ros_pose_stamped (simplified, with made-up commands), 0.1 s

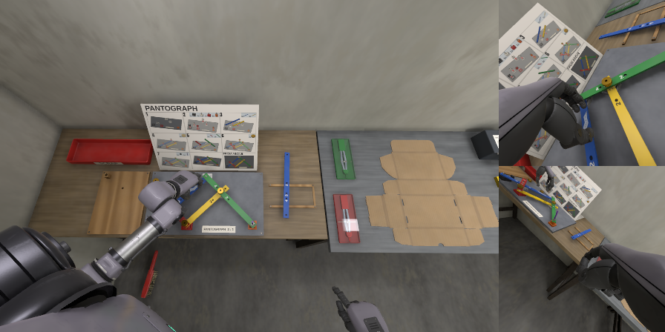R 251 -270 166, 0 0 -100, 70 71 0, 0, tips 33 78 95, 26 110 121, 5 40 64, -11 37 59, -27 36 54. L 286 352 74, -6 3 -100, -100 -5 5, 40, tips 15 -21 124, 23 -75 125, 5 -77 125, -13 -77 122, -34 -77 109. Base. Head 35 68. Camera 207 33 939, 31 22 -93, 57 -82 0
right_pose: {position: {x: 0.2507, y: -0.2701, z: 0.1661}, orientation: {x: -0.380, y: -0.925, z: 0.000, w: 0.001}}
right_gripper: {position: 0.0000}
right_thumb: {thumb_x: 0.0332, thumb_y: 0.0780, thumb_z: 0.0950}
right_index: {index_x: 0.0265, index_y: 0.1103, index_z: 0.1212}
right_middle: {middle_x: 0.0050, middle_y: 0.0398, middle_z: 0.0641}
right_ring: {ring_x: -0.0112, ring_y: 0.0370, ring_z: 0.0587}
right_little: {little_x: -0.0268, little_y: 0.0362, little_z: 0.0544}
left_pose: {position: {x: 0.2859, y: 0.3516, z: 0.0739}, orientation: {x: 0.725, y: -0.688, z: -0.030, w: 0.009}}
left_gripper: {position: 0.0397}
left_thumb: {thumb_x: 0.0152, thumb_y: -0.0215, thumb_z: 0.1236}
left_index: {index_x: 0.0231, index_y: -0.0754, index_z: 0.1249}
left_middle: {middle_x: 0.0050, middle_y: -0.0770, middle_z: 0.1250}
left_ring: {ring_x: -0.0135, ring_y: -0.0770, ring_z: 0.1217}
left_little: {little_x: -0.0343, little_y: -0.0768, little_z: 0.1094}
base: {forward: 0.0000, left: 0.0000, turn_left: 0.000}
head: {pan: 0.611, tilt: 1.185}

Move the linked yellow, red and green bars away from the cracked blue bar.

right_pose: {position: {x: 0.2510, y: -0.2698, z: 0.1661}, orientation: {x: -0.380, y: -0.925, z: 0.000, w: 0.000}}
right_thumb: {thumb_x: 0.0329, thumb_y: 0.0781, thumb_z: 0.0944}
right_index: {index_x: 0.0263, index_y: 0.1104, index_z: 0.1212}
right_middle: {middle_x: 0.0050, middle_y: 0.0400, middle_z: 0.0647}
right_ring: {ring_x: -0.0111, ring_y: 0.0371, ring_z: 0.0586}
right_little: {little_x: -0.0266, little_y: 0.0362, little_z: 0.0544}
left_pose: {position: {x: 0.2831, y: 0.3362, z: 0.0749}, orientation: {x: 0.540, y: -0.841, z: -0.026, w: 0.020}}
left_gripper: {position: 0.0427}
left_thumb: {thumb_x: 0.0152, thumb_y: -0.0175, thumb_z: 0.1246}
left_index: {index_x: 0.0231, index_y: -0.0764, index_z: 0.1259}
left_middle: {middle_x: 0.0050, middle_y: -0.0761, middle_z: 0.1250}
left_ring: {ring_x: -0.0137, ring_y: -0.0770, ring_z: 0.1216}
left_little: {little_x: -0.0339, little_y: -0.0767, little_z: 0.1094}
